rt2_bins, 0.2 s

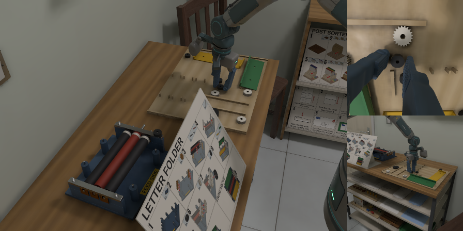R 605 -361 27, 6 -2 -100, 96 -26 6, 31. Base. Camera 345 720 816, 29 -70 -65, -93 -36 -3

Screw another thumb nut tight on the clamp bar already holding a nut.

0 128 128 125 128 128 128 167 128 128 128
